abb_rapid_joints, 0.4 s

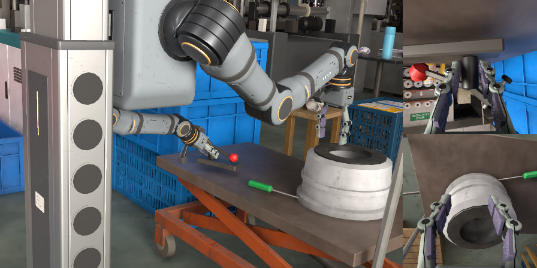R joints 51 -15 62 -7 -108 4, 638 -79 255, 8 6 -100, -8 100 5, 60. L joints 7 24 72 12 -26 15, 624 437 66, 79 20 -58, -24 97 1, 27. Torso joints 447. Camera -508 -944 594, 60 76 -25, 79 -61 6
T_ROB_R: MoveAbsJ [50.7,-14.9,61.5,-7.1,-107.8,4.0], vmax, fine, tool0;
T_ROB_R: g_MoveTo 59.6;
T_ROB_L: MoveAbsJ [6.6,24.3,72.5,12.0,-26.4,14.6], vmax, fine, tool0;
T_ROB_L: g_MoveTo 27.1;
Set_torso [447.4];

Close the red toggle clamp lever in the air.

T_ROB_R: MoveAbsJ [46.5,-12.7,72.0,3.4,-101.5,-6.8], vmax, fine, tool0;
T_ROB_L: MoveAbsJ [5.7,25.7,85.6,17.2,-36.8,10.1], vmax, fine, tool0;
T_ROB_L: g_MoveTo 0.0;
